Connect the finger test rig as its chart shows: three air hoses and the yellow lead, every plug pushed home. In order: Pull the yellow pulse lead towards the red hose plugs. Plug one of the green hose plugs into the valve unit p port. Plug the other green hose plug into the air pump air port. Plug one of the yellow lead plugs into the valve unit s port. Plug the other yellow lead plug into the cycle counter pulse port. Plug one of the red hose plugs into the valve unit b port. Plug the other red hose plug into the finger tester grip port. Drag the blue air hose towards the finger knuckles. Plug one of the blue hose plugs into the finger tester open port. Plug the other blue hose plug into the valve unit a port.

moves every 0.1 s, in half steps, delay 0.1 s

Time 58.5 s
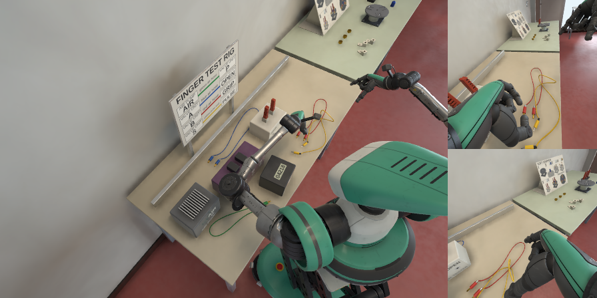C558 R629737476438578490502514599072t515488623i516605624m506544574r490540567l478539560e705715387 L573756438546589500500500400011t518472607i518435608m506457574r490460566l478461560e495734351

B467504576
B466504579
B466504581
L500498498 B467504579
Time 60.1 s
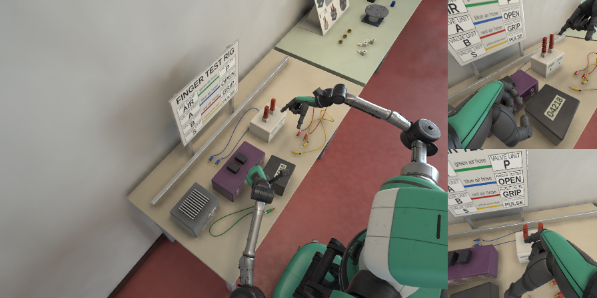C558 R559737441451578461453514587072t515488623i516605624m506544574r490540567l478539560e669715402 L529756381540589523550500413011t518472607i518435608m506457574r490460566l478461560e504734266

L499508486
L496522474
L494538452498502502500
L491548432499504504500
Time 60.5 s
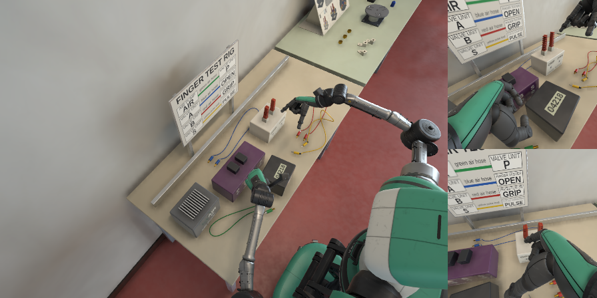C558 R559737441451578461453514587072t515488623i516605624m506544574r490540567l478539560e669715402 L529760376539589523550501413011t518472607i518435608m506457574r490460566l478461560e504735261

L487558415497506505500
L488566408495506505500
L491568420495508505500
L493566438495508505500
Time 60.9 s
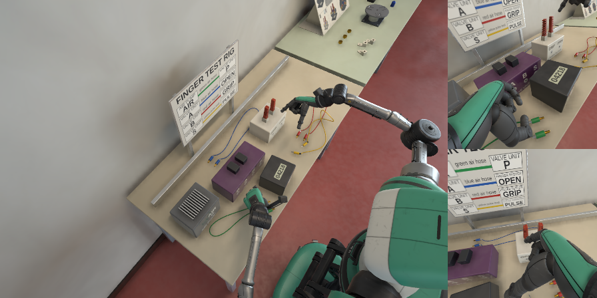C558 R559736441451578461453514587072t515488623i516605624m506544574r490540567l478539560e669715402 L526773358537591520546501411011t518472607i518435608m506457574r490460566l478461560e504738243

L494556462497506505500
L496542480
L499522494498502500500
L500508498
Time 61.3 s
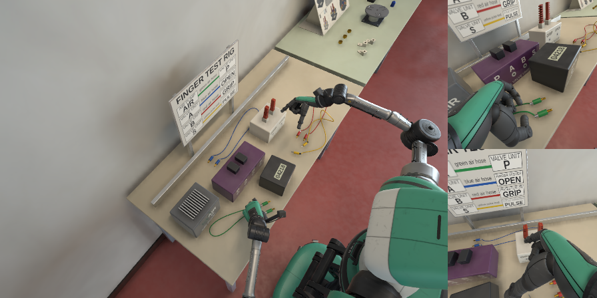C558 R559737441451578461453514587072t515488623i516605624m506544574r490540567l478539560e669715402 L526782353535592517543500410011t518472607i518435608m506457574r490460566l478461560e505740238

hold
hold
L507506505
L516514509
L530524516
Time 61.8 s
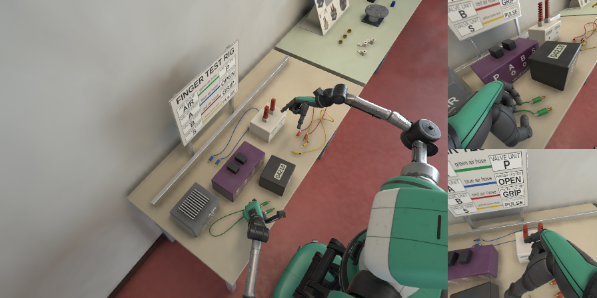C558 R559737441451578461453514587072t515488623i516605624m506544574r490540567l478539560e669715402 L526783353536592516543500410011t518472607i518435608m506457574r490460566l478461560e505741239

L539528520
L537534519
L527538512
L514536507500502502500
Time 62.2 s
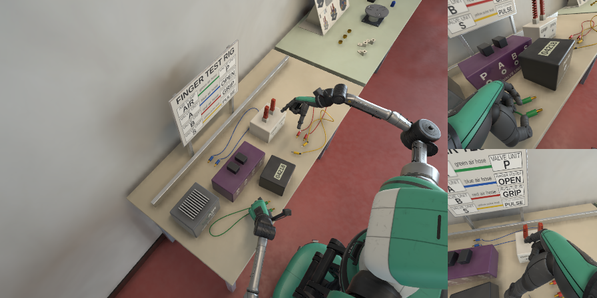C558 R559737441451578461453514587072t515488623i516605624m506544574r490540567l478539560e669715402 L534789357536592516543500410011t518472607i518435608m506457574r490460566l478461560e507746243

L505528503
hold
L500504500
hold
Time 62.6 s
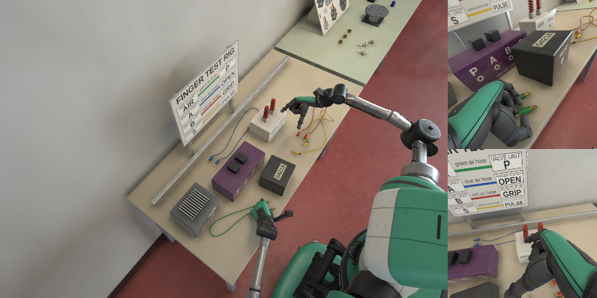C558 R559737441451578461453514587072t515488623i516605624m506544574r490540567l478539560e669715402 L535794357535592516542500409011t518472607i518435608m506457574r490460566l478461560e508747244

hold
L500502500
L500506500502502498500
L498510500
L498512500500502500500
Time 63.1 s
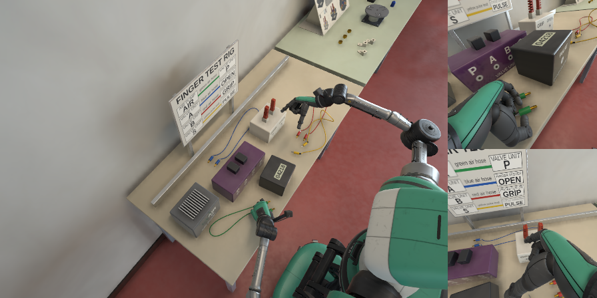C558 R559737441451578461453514587072t515488623i516605624m506544574r490540567l478539560e669715402 L535795357536592516541500409011t518472607i518435608m506457574r490460566l478461560e508747244

L500510502500502500500
L500510500
L500514498
L500518498
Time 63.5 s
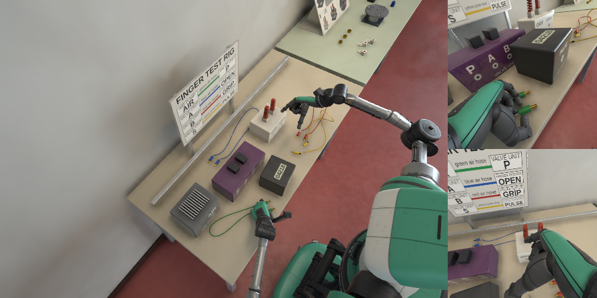C558 R559736441451578461453514587072t515488623i516605624m506544574r490540567l478539560e669715402 L535797358536592517540501408011t518472607i518436607m506457574r490460566l478461560e509748243

L500500500500500500500i499498501
L500496500498500498500i499497501
hold
L500500500
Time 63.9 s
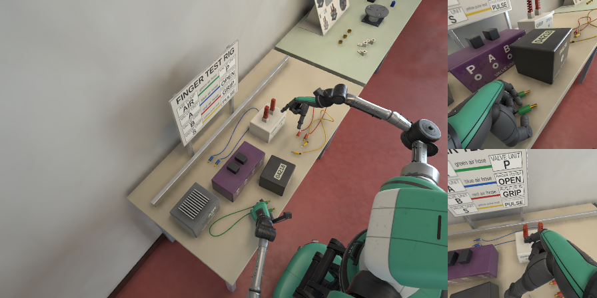C558 R559737441451578461453514587072t515488623i516605624m506544574r490540567l478539560e669715402 L535797358536592517540501408011t518472607i517434608m506457574r490460566l478461560e508748243

hold
hold
hold
L500502498498500500500
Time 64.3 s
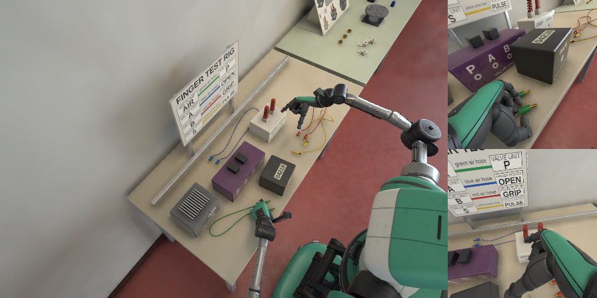C558 R559737441451578461453514587072t515488623i516605624m506544574r490540567l478539560e669715402 L535797358536592517540501408012t518472607i517434608m506457574r490460566l478461560e508747243

L503504493
L504506491
L503510493
L502510498
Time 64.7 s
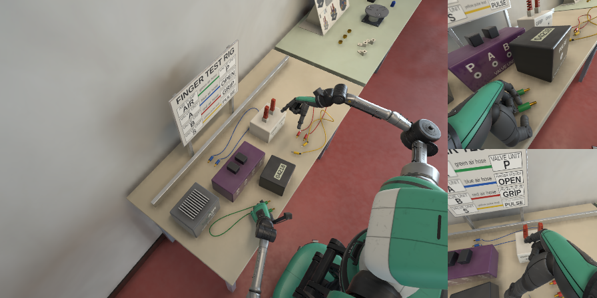C558 R559737441451578461453514587072t515488623i516605624m506544574r490540567l478539560e669715402 L535798356536592516540500408012t518472607i517434608m506457574r490460566l478461560e509748242

L502512498
L502512498
L502516498i500501500
L500500500
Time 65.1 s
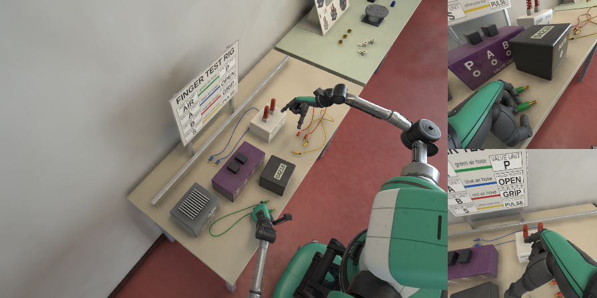C558 R559736441451578461453514587072t515488623i516605624m506544574r490540567l478539560e669715402 L535799356536592516540501408011t518471606i517434608m506457574r490460566l478461560e509748242

Lt499501501
hold
hold
hold
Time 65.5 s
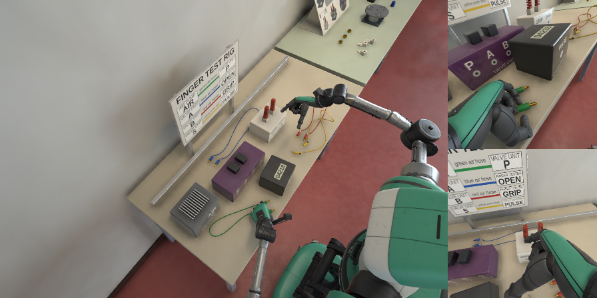C558 R559737441451578461453514587072t515488623i516605624m506544574r490540567l478539560e669715402 L535799356536592516540500408012t518472606i517435608m506457574r490460566l478461560e509748242

hold
L500500500
Lt500495500i501505500
hold
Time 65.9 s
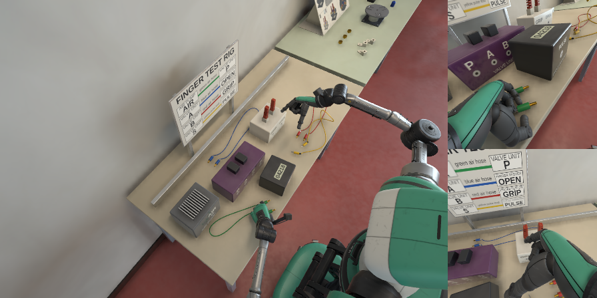C558 R559737441451578461453514587072t515488623i516605624m506544574r490540567l478539560e669715402 L535799356536592516540500408011t518471606i518435608m506457574r490460566l478461560e509748242

Li501505500
Li500505500
L500498500i500505500
Li500500499
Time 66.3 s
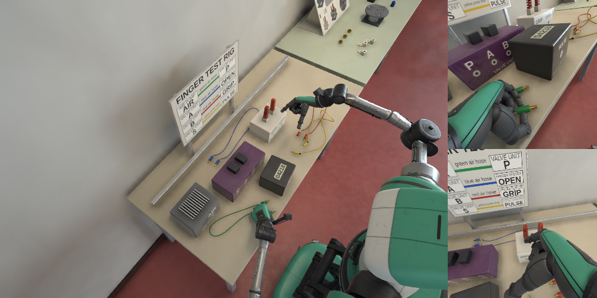C558 R559737441451578461453514587072t515488623i516605624m506544574r490540567l478539560e669715402 L535799356536592516540500408004t518467606i518441609m506457574r490460566l478461560e509748242

L500500500t500499499i501504498m500500499r500500499l501500499
Lt500494497i501507496m500500497r500500497l501500497
Lt500496498i501506498
Lt500497499m500500497r500500497l501500497
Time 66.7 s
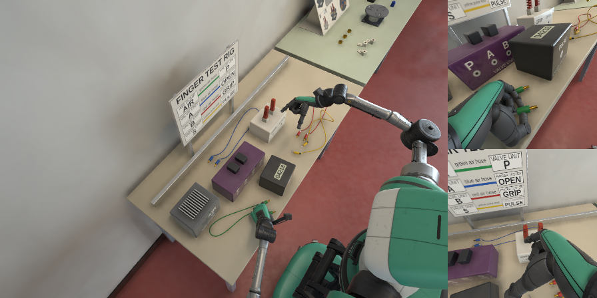C558 R559737441451578461453514587072t515488623i516605624m506544574r490540567l478539560e669715402 L535799356536592516540500408002t518467606i518443607m506457572r490460564l479461558e509748242

Lm500500497r500500497l501500497
Lm500500497r500500497
Lm500500497r500500497l500500498
hold
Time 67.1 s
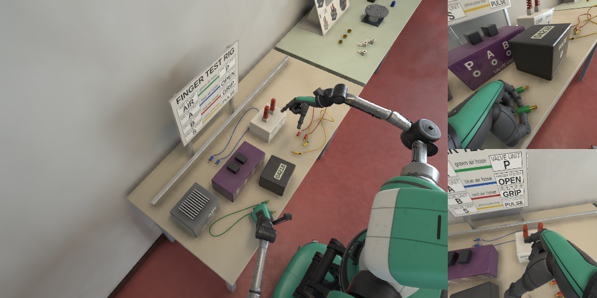C558 R559737441451578461453514587072t515488623i516605624m506544574r490540567l478539560e669715402 L535799356536592516540500408002t518467606i519442608m506457568r490460560l479461554e509748242

Lt500497498m500500497r500499498l500499499
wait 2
L500498500500494498500t501495497i501506497m500499498r500499498l500499499
L500494500498486498500i501507497l500499498
L498488500495474497500m500499498
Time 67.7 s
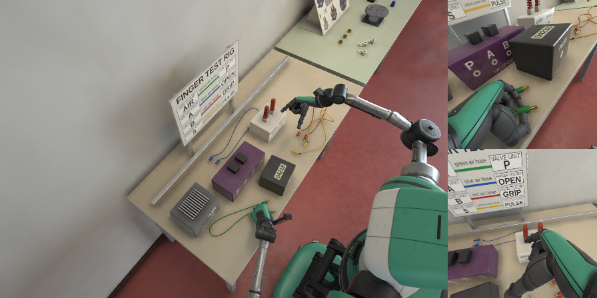C558 R559737441451578461453514587072t515488623i516605624m506544574r490540567l478539560e669715402 L535798356536592517543499410002t518466606i519442608m506456565r490459558l479460553e509749242

L496484501495464495500t500495498r499499498
L492482500494452493500l500499499
L488478501494442491500t500494497i501507496
L484478503495438489500t500492496i501508495r500499499
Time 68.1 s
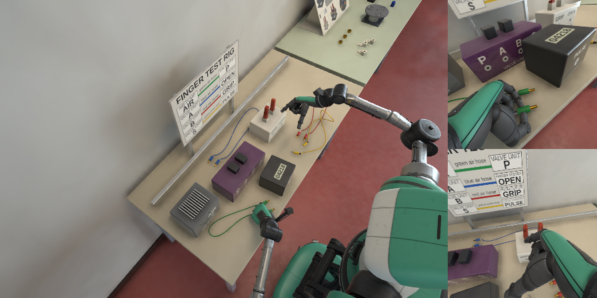C558 R559737441451578461453514587072t515488623i516605624m506544574r490540567l478539560e669715402 L533795356534591523567494426002t518466606i519443608m506455563r490458556l478459551e512752244

L483478506495438489500t500491496i502510495
L483478506497438488500t500490495i502511494
L482478504497436488500t501488494i503512494
L482480504499436486500t501487493i502513493m500499499e504502544
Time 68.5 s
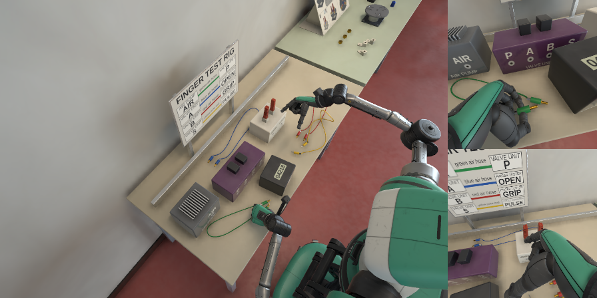C558 R559737441451578461453514587072t515488623i516605624m506544574r490540567l478539560e669715402 L529790358529589536592486462002t518466606i518443608m506455563r490457556l478458551e515757250

L483480506499438486500e486478548
L483478506501438487500i496511493e479462552
L481478506504436489500t504487492e479458552
L483480506504436489500e482458551
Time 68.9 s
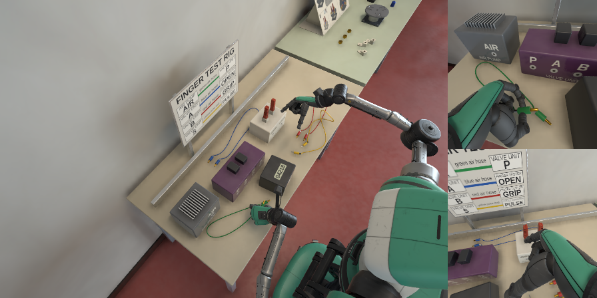C558 R559736441451578461453514587072t515488623i516605624m506544574r490540567l478539560e669715402 L525786359518586547597477506002t516466606i519444608m506454562r490457556l478458551e512751260

L481480506506438489500e485458552
L483478508508438488500e486454550
L483480508508438490500e490454549
L483478508508440492500e496458548
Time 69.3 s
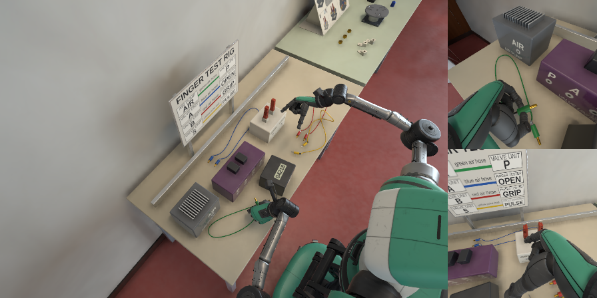C558 R559737441451578461453514587072t515488623i516605624m506544574r490540567l478539560e669715402 L521782361501583556583468546002t518466606i519444608m506454562r490457556l478458551e509742270

L485480507508446492500e499464543
L489484506507458494500t501489494i502510494e499468535
L493488506503470497500t500493497i501507497e499472525
L497494503502484498500t500495497i501505497e501484514
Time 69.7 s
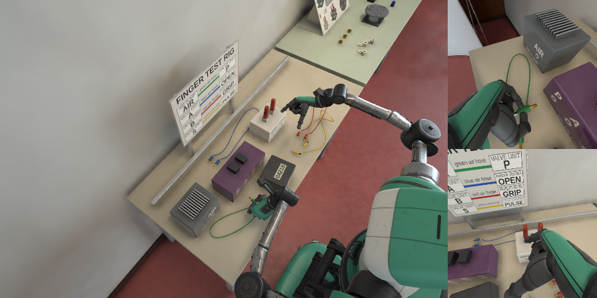C558 R559737441451578461453514587072t515488623i516605624m506544574r490540567l478539560e669715402 L518778363484580557561462570002t518466606i518444608m506454562r490457556l478458551e509735277

hold
Li501506496
hold
R498500498 L498502500
R489508486498506498500 L495508505503500493500e493492495
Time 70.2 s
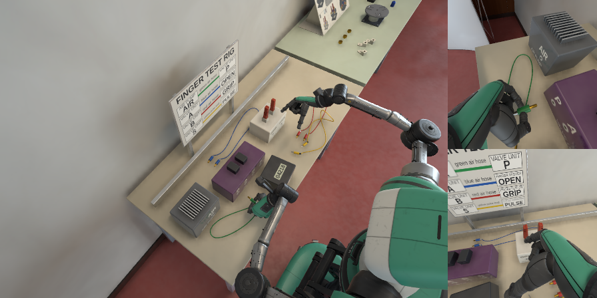C558 R559737441451578461453514587072t515488623i516605624m506544574r490540567l478539560e669715402 L517778363482580557558462572003t518466606i518443608m506454562r490457556l478458551e509734278

R477518470495512495500 L488516513507502484500e489486488
R460530447491522488500 L480526519514504472500t500495498e488498472
R442536431488530484500 L474536522521504463500t500494497i501508496
R428542415489530480500 L472538522522504462500t500493497i502509496
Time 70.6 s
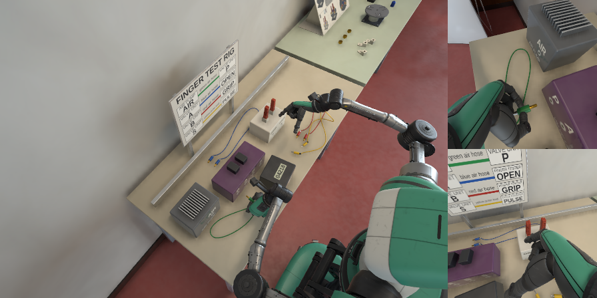C558 R553741434451579463464521591072t515488623i516605624m506544574r490540567l478539560e663721404 L515782367494578562552449568003t518466606i518443608m506454562r490457556l478458551e507734273

R421544409492526475500 L474530522524502470500t501492496i502509495
R418546407492512473500 L477518517518502480500t501491495i502510494
R419550409488498474500 L482510512512500487500t501489495i502511494
R425556418476484477500 L489504506507500494500t501491496i502509495
